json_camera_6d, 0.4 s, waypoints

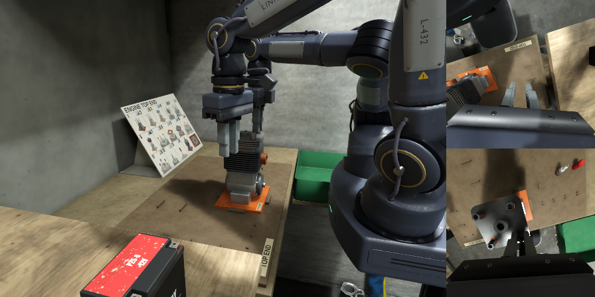R 104 -63 858, 1 95 31, 48 -28 83, 13. L 12 1 608, 1 95 31, -63 25 -74, 21. Base. Camera 1242, -1 -95 -31
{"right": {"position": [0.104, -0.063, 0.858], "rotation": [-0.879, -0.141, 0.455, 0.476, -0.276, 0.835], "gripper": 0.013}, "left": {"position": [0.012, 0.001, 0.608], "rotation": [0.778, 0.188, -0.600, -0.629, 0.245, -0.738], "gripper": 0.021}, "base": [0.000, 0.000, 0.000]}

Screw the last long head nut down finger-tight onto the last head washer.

{"right": {"position": [0.104, -0.064, 0.857], "rotation": [-0.765, -0.195, 0.614, 0.644, -0.244, 0.725], "gripper": 0.028}, "left": {"position": [0.012, 0.002, 0.608], "rotation": [0.778, 0.188, -0.600, -0.629, 0.245, -0.738], "gripper": 0.021}, "base": [0.000, 0.000, 0.000]}
